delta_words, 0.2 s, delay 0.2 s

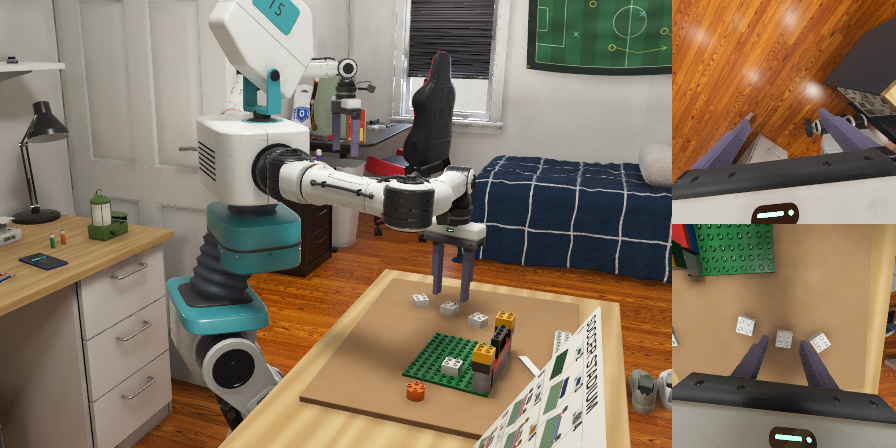R 268 546 1344, 0 100 0, -78 0 62, 58. L 34 343 2055, 0 100 0, 41 0 -91, 128. Base. Camera 610, 0 28 96, 100 -1 0

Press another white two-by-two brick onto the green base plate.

R down 2 near 1 tipaway 0 L down 1 B500500500
